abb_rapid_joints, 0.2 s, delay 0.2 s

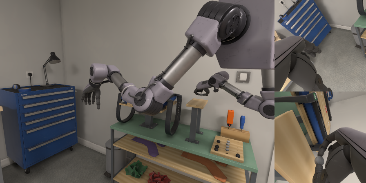R joints -18 3 136 -10 -63 -34, 402 -340 1052, 34 -53 -78, 90 41 11, 8, tips 15 29 108, 22 60 110, 5 44 69, -11 41 62, -27 39 56. L joints 24 24 90 24 -77 0, 592 424 1038, 0 0 -100, -100 0 0, 96, tips 15 12 123, 26 -105 124, 5 -106 125, -16 -106 122, -40 -102 103. Torso joints 585. Base. Camera -223 715 1263, 80 -58 -17, -58 -81 2
T_ROB_R: MoveAbsJ [-18.0,2.8,135.8,-10.4,-62.8,-33.7], vmax, fine, tool0;
T_ROB_R: g_MoveTo 8.1;
T_ROB_R: Set_thumb [15.3,28.7,108.5];
T_ROB_R: Set_index [22.1,60.2,109.8];
T_ROB_R: Set_middle [5.0,43.5,69.3];
T_ROB_R: Set_ring [-11.5,40.9,62.4];
T_ROB_R: Set_little [-27.3,38.6,55.9];
T_ROB_L: MoveAbsJ [23.7,24.3,90.3,24.1,-76.9,0.2], vmax, fine, tool0;
T_ROB_L: g_MoveTo 96.0;
T_ROB_L: Set_thumb [15.0,12.0,123.1];
T_ROB_L: Set_index [25.9,-105.4,124.4];
T_ROB_L: Set_middle [5.0,-106.2,125.3];
T_ROB_L: Set_ring [-16.1,-106.4,121.7];
T_ROB_L: Set_little [-39.7,-102.0,103.2];
Set_torso [584.7];
Set_base [0.0,0.0,0.0];

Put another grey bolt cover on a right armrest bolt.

T_ROB_R: MoveAbsJ [1.5,2.5,127.8,6.4,-81.9,-44.1], vmax, fine, tool0;
T_ROB_R: g_MoveTo 5.1;
T_ROB_R: Set_thumb [15.7,30.8,108.0];
T_ROB_R: Set_index [22.2,58.0,109.1];
T_ROB_R: Set_middle [5.0,43.5,69.9];
T_ROB_R: Set_ring [-11.3,40.4,62.7];
T_ROB_R: Set_little [-27.1,38.1,56.3];
T_ROB_L: MoveAbsJ [23.7,24.3,90.2,24.2,-76.9,0.2], vmax, fine, tool0;
T_ROB_L: Set_thumb [15.0,11.9,123.1];
